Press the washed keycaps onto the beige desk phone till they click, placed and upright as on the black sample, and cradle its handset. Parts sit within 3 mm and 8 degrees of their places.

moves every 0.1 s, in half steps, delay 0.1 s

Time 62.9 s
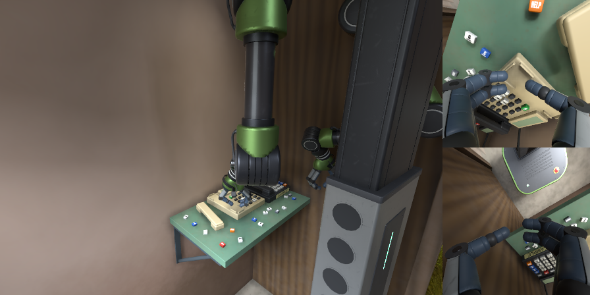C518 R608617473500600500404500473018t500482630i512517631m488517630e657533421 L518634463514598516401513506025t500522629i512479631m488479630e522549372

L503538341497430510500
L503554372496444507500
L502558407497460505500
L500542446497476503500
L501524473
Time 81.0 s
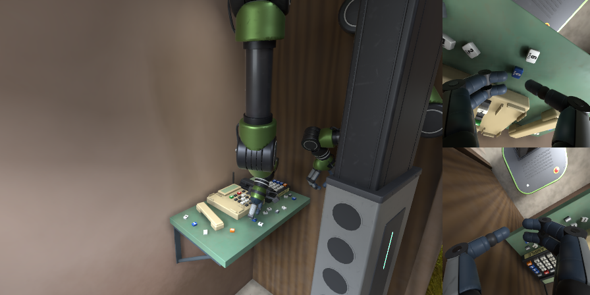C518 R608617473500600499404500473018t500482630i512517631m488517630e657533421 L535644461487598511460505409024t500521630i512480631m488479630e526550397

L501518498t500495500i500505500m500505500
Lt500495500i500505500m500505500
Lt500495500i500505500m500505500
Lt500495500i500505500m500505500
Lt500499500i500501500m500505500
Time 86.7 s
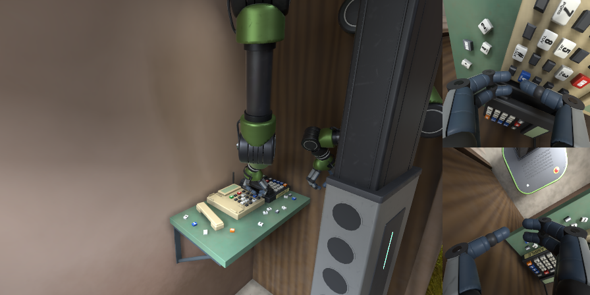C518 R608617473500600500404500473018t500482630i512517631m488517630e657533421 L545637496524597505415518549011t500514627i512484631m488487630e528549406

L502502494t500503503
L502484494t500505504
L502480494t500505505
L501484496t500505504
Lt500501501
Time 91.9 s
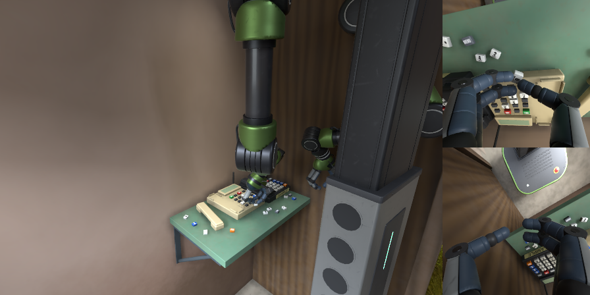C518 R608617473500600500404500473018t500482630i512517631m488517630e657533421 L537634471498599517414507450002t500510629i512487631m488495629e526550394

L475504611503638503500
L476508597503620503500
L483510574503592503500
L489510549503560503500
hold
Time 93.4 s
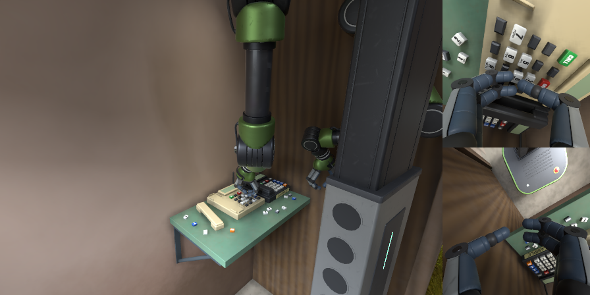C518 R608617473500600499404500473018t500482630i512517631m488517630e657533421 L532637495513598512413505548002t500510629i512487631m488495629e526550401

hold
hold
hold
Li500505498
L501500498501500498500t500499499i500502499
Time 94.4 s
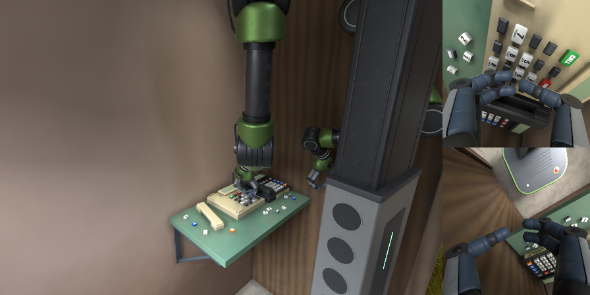C518 R608617473500600499404500473018t500482630i512517631m488517630e657533421 L533636495520598508414513549007t500513628i512485632m488492629e526550401

L511528490496502493500t500502501
L505532495m500497501
Lm500498501
L502502494t500503503
L502484492t500505504
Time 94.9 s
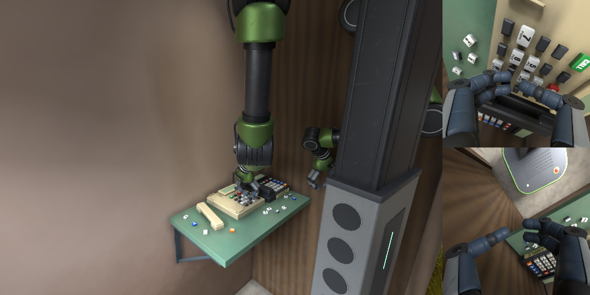C518 R608617473500600500404500473018t500482630i512517631m488517630e657533421 L535638494524597506415518550010t500513626i512485631m488486630e525549403

L503480495t500505505
L501484496t500504504
Lt500501501
Lt500499499
hold
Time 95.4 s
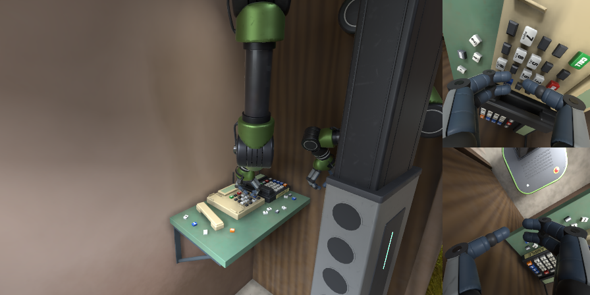C518 R608617473500600499404500473018t500482630i512517631m488517630e657533421 L535636494524597505415518550016t500518631i512485631m488485631e525550401

hold
L496494491500490500500t500505499i500494500m500494500
L491488481502476501500
L482486460504452501500
L475490438504428501500t500502500i500498500
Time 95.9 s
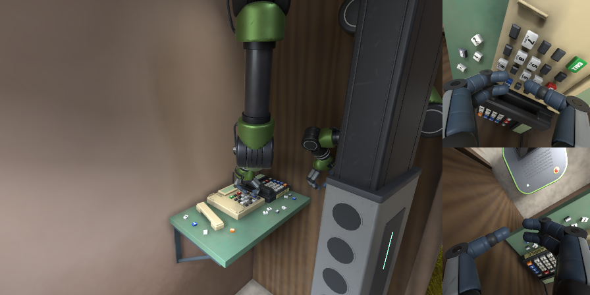C518 R608617473500600499404500473018t500482630i512517631m488517630e657533421 L535635493524597507413518546022t500520629i512481631m488482631e525550400

L464494416506400502500
L458498402507380504500
L452498392506368508500
L452500390506364510500
L451500390504362509500
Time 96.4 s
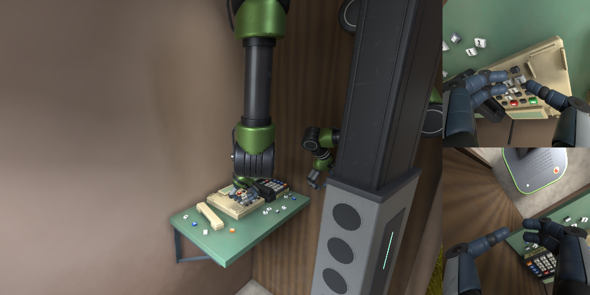C518 R608617473500600499404500473018t500482630i512517631m488517630e657533421 L527633475509596525405516473025t500522629i512479631m488479631e523551386

L450500392501360511500
L450500392499360510500
L451504394497362510500
L456520401494374509500
L462538416494390507500
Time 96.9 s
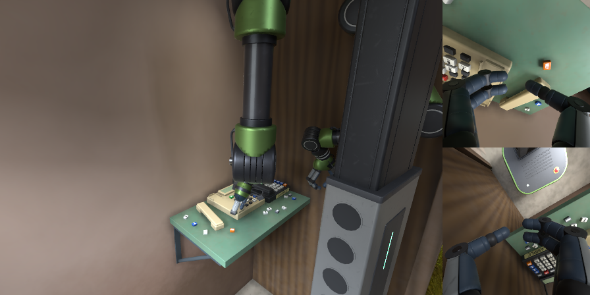C518 R608617473500600500404500473018t500482630i512517631m488517630e657533421 L516634453478595521468513406025t500522629i512479631m488479631e522550378

L471552437495416505500
L480554458497442503500
L490540477498468501500
L495522488
hold
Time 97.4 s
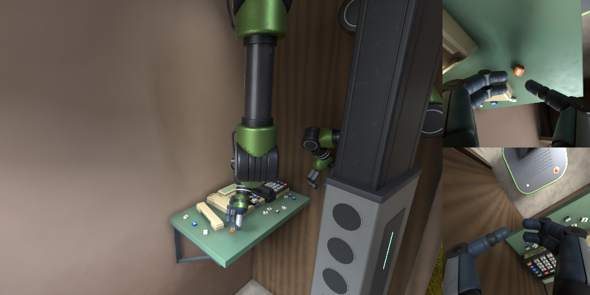C518 R608617473500600500404500473018t500482630i512517631m488517630e657533421 L511643443469595505515510402025t500522629i512479631m488479631e523550380

hold
hold
L500510500t500496500i500504500m500504500
L500518500500498500500t500495500i500505500m500505500
L500522500i500505500m500505500
L502518501t500495500i500505500m500505500
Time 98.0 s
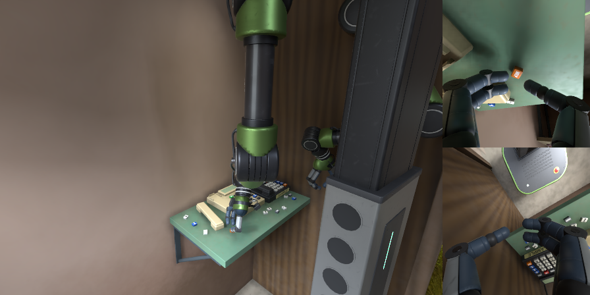C518 R608617473500600500404500473018t500482630i512517631m488517630e657533421 L511645442469595504516509402020t500519629i512482631m488482631e523550381

Lt500495500i500505500m500505500
Lt500495500i500505500m500505500
Lt500495500i500505500m500505500
Lt500495500i500505500m500505500
Lt500501500i500500499m500505500
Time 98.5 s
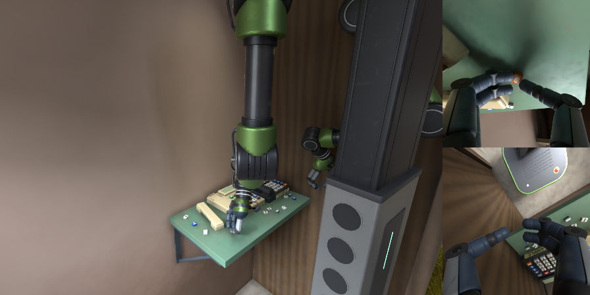C518 R608617473500600500404500473018t500482630i512517631m488517630e657533421 L511647442469595504517509402007t500512629i512488631m488489631e523551382

Li500500499m500505500
Lt500498498i500503498m500500499
Lt500495498i500504499m500500499
Li500504499
Li500505498m500501499
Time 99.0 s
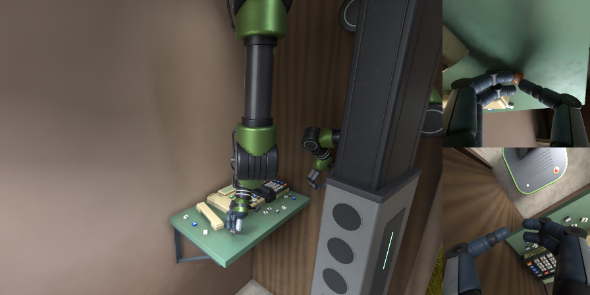C518 R608617473500600500404500473018t500482630i512517631m488517630e657533421 L511647442469595504517509402004t500511629i512488631m488493630e523551382

Lt500496498
Li500506497
L498500499t500495497m500501499
L498498499
L501482502502506501500
L508456510504516501500
L519434524506534502500
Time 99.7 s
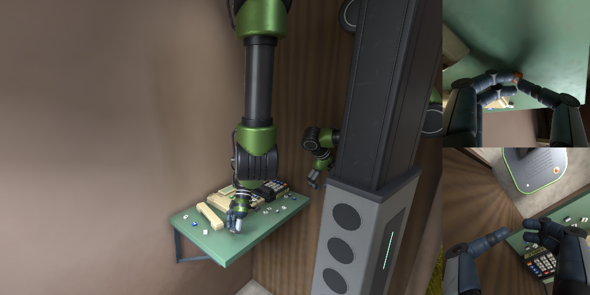C518 R608617473500600500404500473018t500482630i512517631m488517630e657533421 L511646442469595504516510402002t500510629i512487632m488494629e523550382

L532424544506558502500
L546436562503584503500
L559458584503608503500
L566480596501624502500
L570494603499634504500
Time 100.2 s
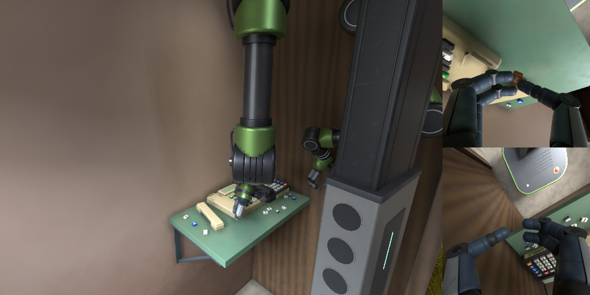C518 R608617473500600500404500473018t500482630i512517631m488517630e657533421 L518634452473594520474513404002t500510629i512487632m488495629e522550378

L572498604497636503500
L572500604497638503500
L572498604497638503500t500496498i500507496
L570498603499638504500
L567500600499630504500
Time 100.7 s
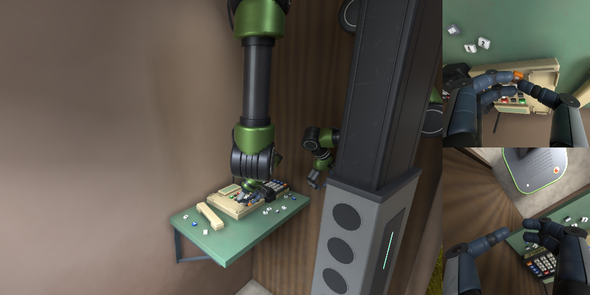C518 R608617473500600500404500473018t500482630i512517631m488517630e657533421 L531633472496595532411511456002t500510629i512487632m488495629e522551385

L558504592499618502500
L547508574499596502500
L533510554500570500500
L520510532502542501500
L508506517502522499500
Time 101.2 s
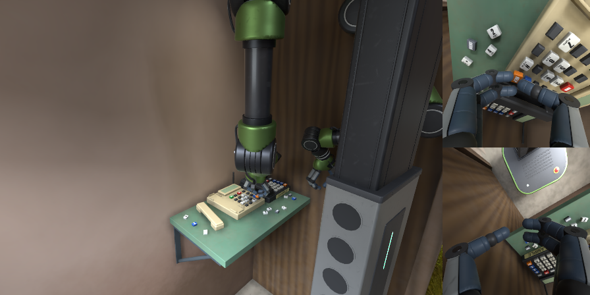C518 R608617473500600499404500473018t500482630i512517631m488517630e657533421 L545634491520595523409509540002t500510629i512488631m488495629e525550394

hold
hold
hold
hold
L500504500
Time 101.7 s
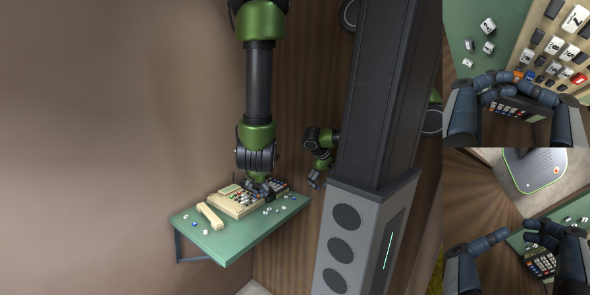C518 R608617473500600500404500473018t500482630i512517631m488517630e657533421 L546635493522595522413509549002t500510629i512488631m488495629e526550395

L500508500
L500512500
L498510499
hold
L499504498
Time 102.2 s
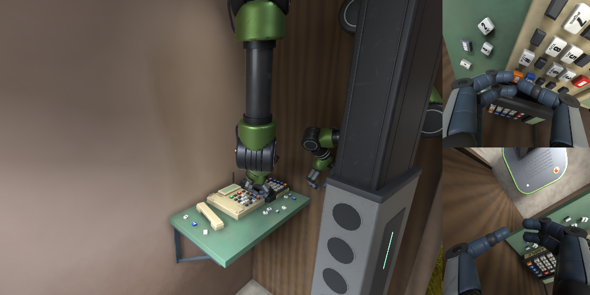C518 R608617473500600499404500473018t500482630i512517631m488517630e657533421 L546637493522595522413509549002t500510629i512488631m488495629e526550396

hold
hold
Lt500497498i500506497
L501502498498500499500t500499499i500502499
L500494500490502497500t500501500i500499500m500499500
L501486498482502497500t500502500i500498500m500498500
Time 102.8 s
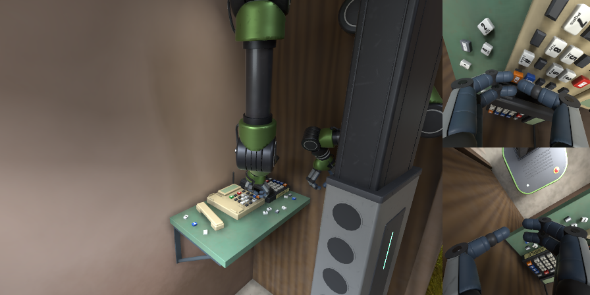C518 R608617473500600500404500473018t500482630i512517631m488517630e657533421 L546637493522595521413510549002t500511629i512488631m488495629e526550396

L510484494478504496500t500504500i500496500m500496500
L518492486476506496500t500504500i500497500m500493501
L520512489i500499500m500493502
L513528491t500502501
L505532495496500499500m500497501
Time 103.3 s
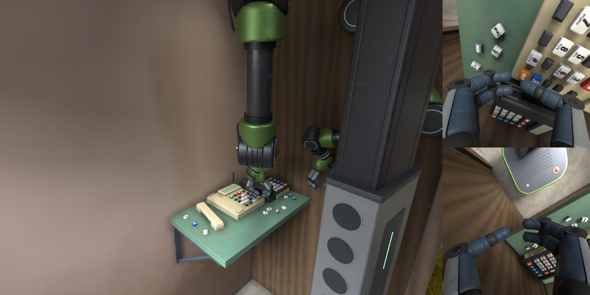C518 R608617473500600499404500473018t500482630i512517631m488517630e657533421 L548636492525596509415518549011t500515629i512484631m488488629e527550400

L501522496
L500502494498500499500
L502484492t500504504
L502480494t500505504
Lt500504503
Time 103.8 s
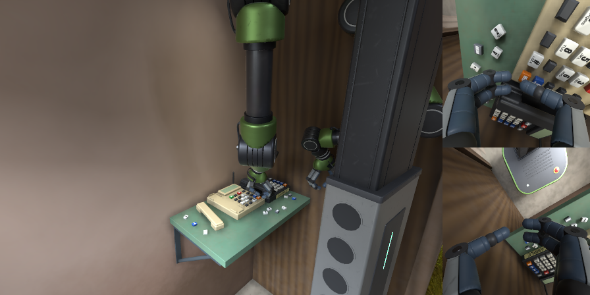C518 R608617473500600500404500473018t500482630i512517631m488517630e657533421 L549637492525597507415519549012t500514628i512485631m488486630e527549402

Lt500501501
L499496498t500499499i500500499
hold
Lt500499499
hold
L499498498500498500500t500504500i500496500m500495500
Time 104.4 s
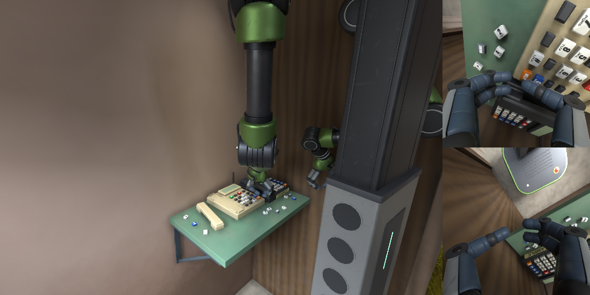C518 R608617473500600499404500473018t500482630i512517631m488517630e657533421 L549636491525597507415519549014t500516629i512485630m488486630e527550401

L492494492500492500500t500508500i500492500m500491500
L481488485502480501500
L463488467501460502500
L443490450501438502500
L421494432503412505500
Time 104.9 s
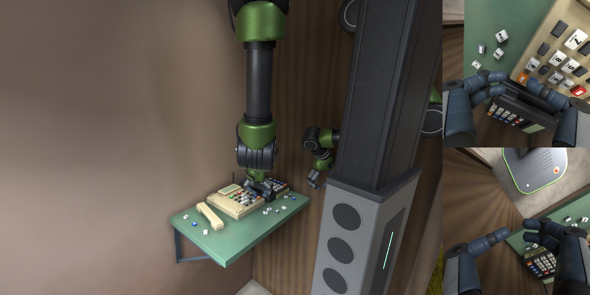C518 R608617473500600499404500473018t500482630i512517631m488517630e657533421 L546634489524597509411518541029t500524629i512478630m488477630e526550398

L402496416503392505500
L392498407500380506500
L385500403500372506500
L383500403498370506500
L383500403497368505500
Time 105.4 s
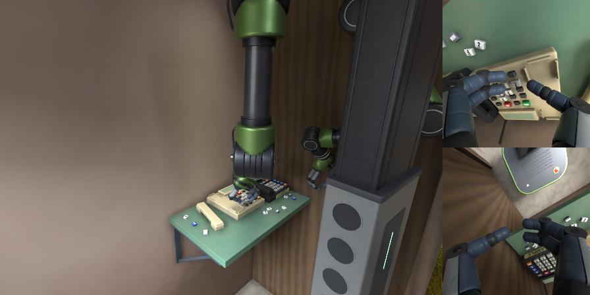C518 R608617473500600500404500473018t500482630i512517631m488517630e657533421 L525633472507597524408516463030t500524629i512477630m488477630e523551385

L383500403495368505500
L383500401493368502500
L382500405493368502500
L386504408492372500500
L398520417490386497500
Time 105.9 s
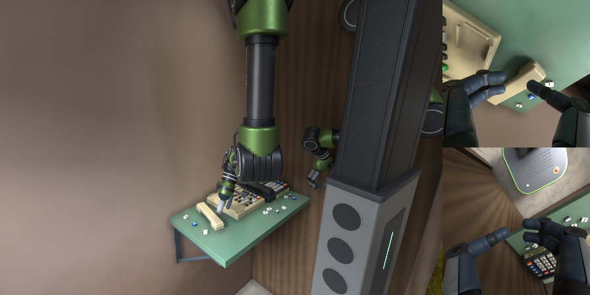C518 R608617473500600500404500473018t500482630i512517631m488517630e657533421 L501633453485597517474512404030t500524629i512477630m488477630e524550379

L413538429488402497500
L435554448489428495500
L455556465491450496500
L476542481495472497500
hold
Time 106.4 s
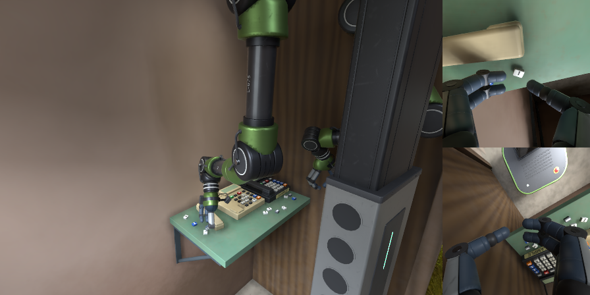C518 R608617473500600500404500473018t500482630i512517631m488517630e657533421 L486641441482598501529506404030t500524629i512477630m488477630e524551385

hold
hold
L501500498
hold
L501506498500502500500t500495500i500505500m500505500
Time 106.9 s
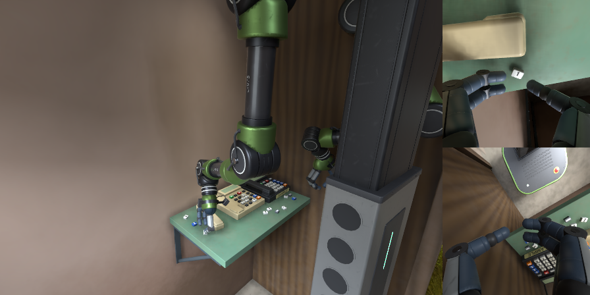C518 R608617473500600500404500473018t500482630i512517631m488517630e657533421 L485644440483599499534505406030t500524629i512477630m488477630e523551387

L501514498500504500500
L501520498t500495500m500505500
L501520498t500495500i500505500m500505500
L501514498t500495500i500505500m500505500
Lt500495500i500505500m500505500
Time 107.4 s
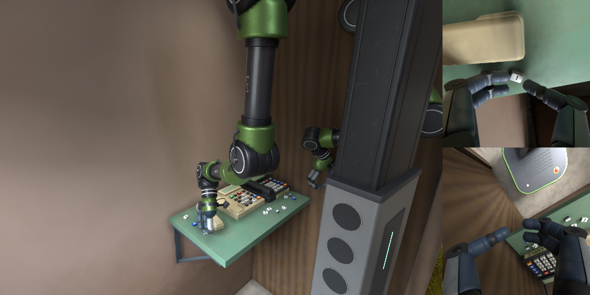C518 R608617473500600500404500473018t500482630i512517631m488517630e657533421 L485646440483599499533505406019t500519629i512482630m488482630e523551388

Lt500495500i500505500m500505500
Lt500495500i500505500m500505500
Lt500501500i500499500m500505500
Li500500499m500505500
Lm500505500
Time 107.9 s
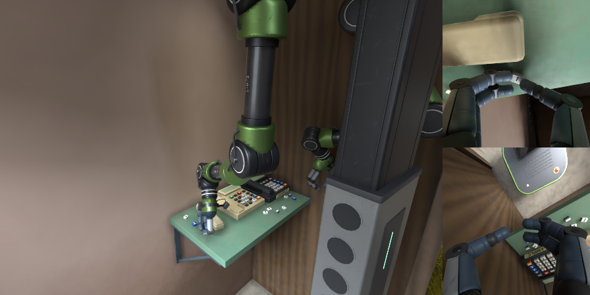C518 R608617473500600500404500473018t500482630i512517631m488517630e657533421 L485647440483598499532505406009t500514630i512486631m488490630e523551389

Lm500505500
Lt500498499i500502499m500500499
Lt500496498i500503499m500500499
Lt500496498
hold
Lt500497499
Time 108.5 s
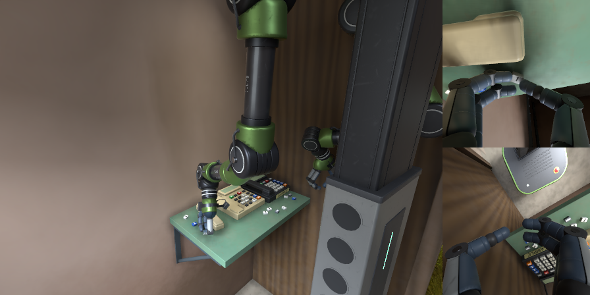C518 R608617473500600500404500473018t500482630i512517631m488517630e657533421 L485647440483599499532505406006t500513628i512486631m488494630e523551389

L501498498t500497499i500504498m500501499
L500492500
L505470505505490503500
L512444516511478507500
L526426534516452508500t500497498i500505498
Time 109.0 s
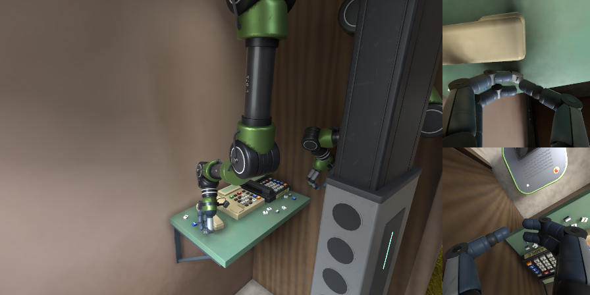C518 R608617473500600499404500473018t500482630i512517631m488517630e657533421 L485646440482598499533505406005t500512628i512486631m488494629e523551388

L540426552519428505500t500496498m500501500
L553446572517400498500
L561470589511382489500
L567488600507370483500t500496498i500506497
L570496603503364480500m500501500
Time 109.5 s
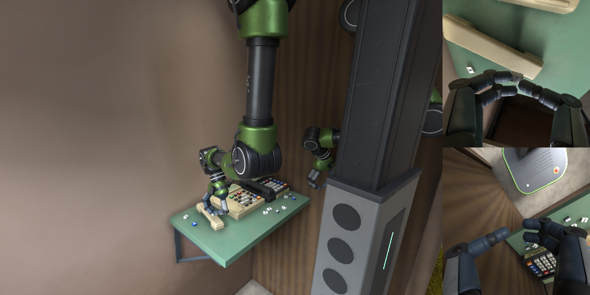C518 R608617473500600500404500473018t500482630i512517631m488517630e657533421 L494633453480598499580516443004t500512628i512485631m488495629e524551386

L572498604499360479500
L572498602497360481500
L572498602496360482500
L571500599495362486500
L567504592494372490500
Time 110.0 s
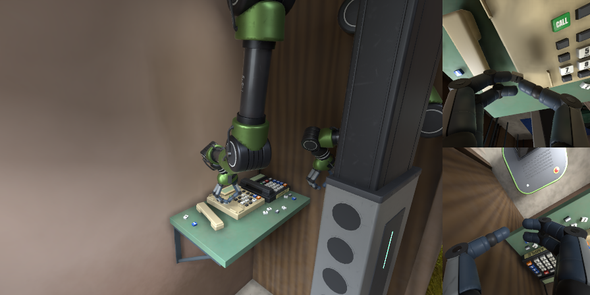C518 R608617473500600499404500473018t500482630i512517631m488517630e657533421 L507633471497599488597506524004t500512628i512485631m488496629e520550397

L557506581496388493500
L543510563497414495500
L530510543501440498500
L517508523501466498500
L508504510
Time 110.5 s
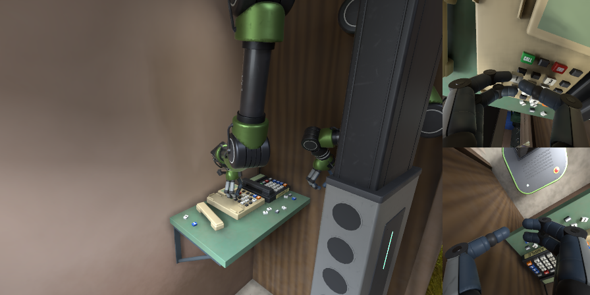C518 R608617473500600499404500473018t500482630i512517631m488517630e657533421 L519635487512598486554505584004t500512628i512485631m488496629e520550400

hold
L500500500502498501500
hold
hold
L501500498
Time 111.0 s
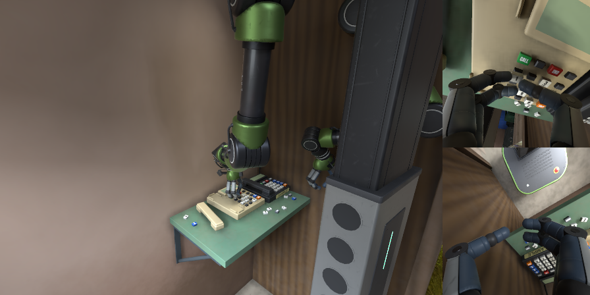C518 R608617473500600499404500473018t500482630i512517631m488517630e657533421 L519635488512598488551504586004t500512628i512485631m488496629e521550400

L501502498
L500508500500502500500
L500512500
L500512500
L500510500
hold
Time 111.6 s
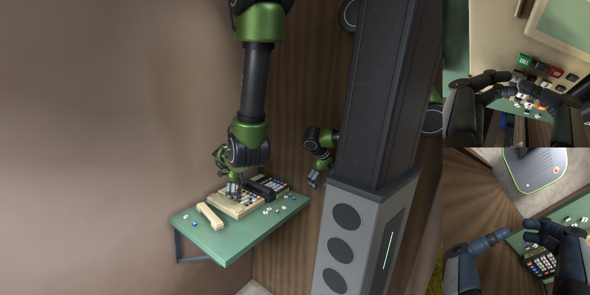C518 R608617473500600499404500473018t500482630i512517631m488517630e657533421 L519637488512598487551505586004t500512628i512485631m488496629e520550401

hold
hold
hold
Lt500497499i500505498
L501500498499500502500t500499500i500502499
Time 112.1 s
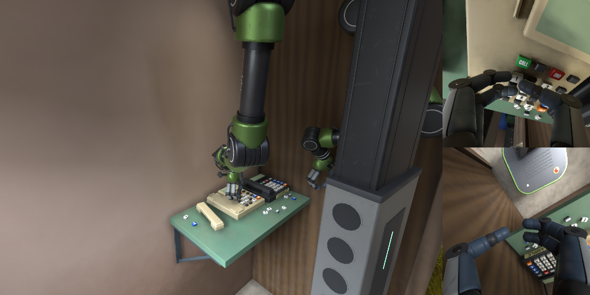C518 R608617473500600499404500473018t500482630i512517631m488517630e657533421 L519638488512598487551505586004t500512628i512485631m488496629e520550402

L500492500493500504500t500501500i500499500m500499500
L501484498487502509500t500502500i500497500m500498500
L492482490480504511500t500504500i500496500m500496500
L485490477480504511500t500504500m500489501
L485510477485504509500t500504501i500499500
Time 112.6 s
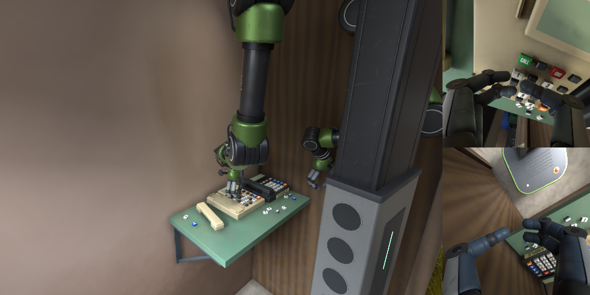C518 R608617473500600499404500473018t500482630i512517631m488517630e657533421 L519636487507598480552513584009t500515629i512483631m488494629e520549403

L490526485i500501500m500492502
L496530493m500496501
hold
L498502493
L496484491t500505504m500499500
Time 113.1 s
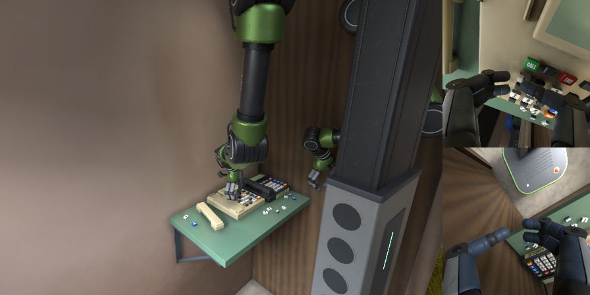C518 R608617473500600500404500473018t500482630i512517631m488517630e657533421 L518638486504597476553518583014t500514626i512483631m488484630e520549406

L496480493
Lt500504503
Lt500501501
Lt500499499
L502498499
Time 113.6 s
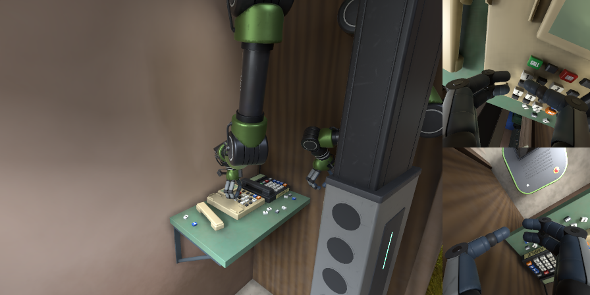C518 R608617473500600499404500473018t500482630i512517631m488517630e657533421 L517636485504597476553519583019t500520631i512483631m488483631e520549404

hold
hold
L516486496501502498500t500504500i500496500m500495500
L535476493502506499500t500506500i500494499m500494500
L570472487505512495500t500505500
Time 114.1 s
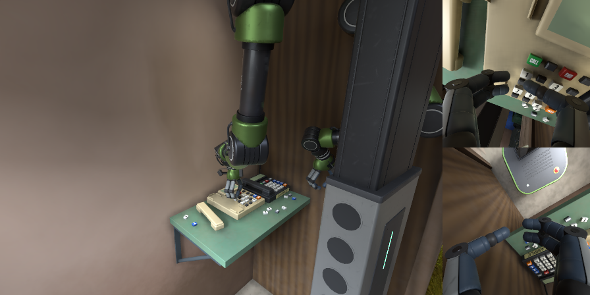C518 R608617473500600499404500473018t500482630i512517631m488517630e657533421 L518635485505597476553518583022t500520629i512482631m488481631e520549404

L600478483508516494500i500497500
L621488480510520492500
L630500478510522492500
L632528479511524490500
L626552477511522490500
